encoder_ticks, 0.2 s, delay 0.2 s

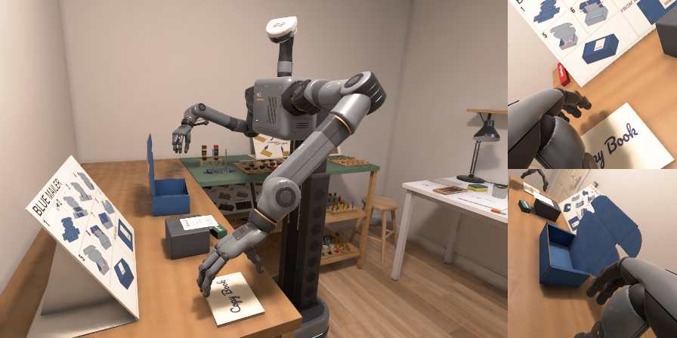R joints -25 44 25 132 83 -72 -35, 405 -346 173, 11 14 -98, 70 69 18, 50, tips 17 14 123, 27 80 125, 6 80 124, -13 40 67. L joints 30 95 -72 95 79 -10 18, 505 543 52, 0 0 -100, -100 5 0, 96, tips 18 23 117, 30 -115 118, 6 -116 120, -19 -116 115. Torso joints 748. Base. Camera 728 1056 452, -45 -86 -25, -89 45 4
1760,2554,2329,3553,2989,1230,1653,50,17,14,123,27,80,125,6,80,124,-13,40,67,2387,3130,1230,3132,2946,1939,2255,96,18,23,117,30,-115,118,6,-116,120,-19,-116,115,748,0,0,2048

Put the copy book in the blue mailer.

1760,2554,2328,3554,2989,1230,1653,50,17,14,123,27,80,125,6,80,124,-13,40,67,2331,3099,1264,3115,2802,1956,2374,96,17,23,117,30,-115,118,6,-116,120,-19,-115,116,748,0,0,2048
